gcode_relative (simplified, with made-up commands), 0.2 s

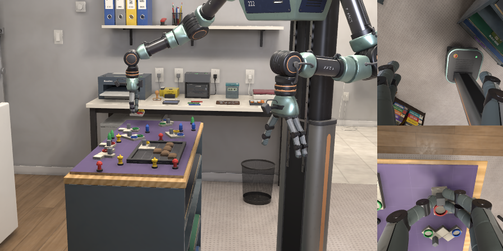R 304 -684 84, -5 -7 -100, -55 -83 9, 8, tips 0 -13 145, 12 12 146, -12 13 147. L 302 299 128, 0 0 -100, 0 -100 0, 126, tips 0 75 145, 12 -74 147, -12 -74 147. Base. Camera 1210 1248 464, -52 -83 -21, -85 53 1

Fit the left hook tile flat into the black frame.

T1 G91 G1 X4.0 Y6.9 Z4.5 A0.0 B0.0 C3.5 S0.0
